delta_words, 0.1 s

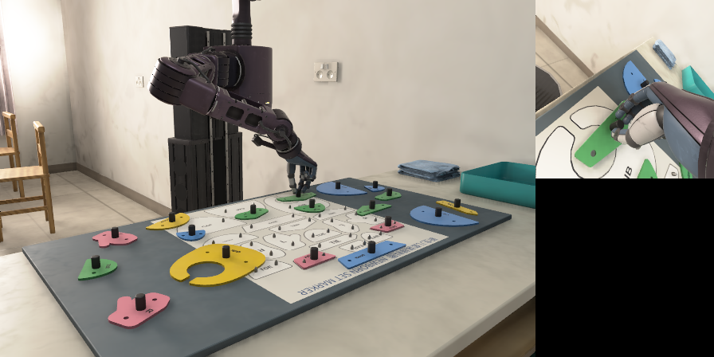R 81 295 1140, 0 100 0, 71 0 71, 14, tips 13 26 104, 20 53 105, 5 52 105, -8 33 55, -18 32 49. Base. Camera 333, 0 23 97, 100 0 0

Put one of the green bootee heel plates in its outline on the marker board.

R down 6 tipaway 0 close 8t500504500i500495500m500496500r500500500l500500500 B500500500
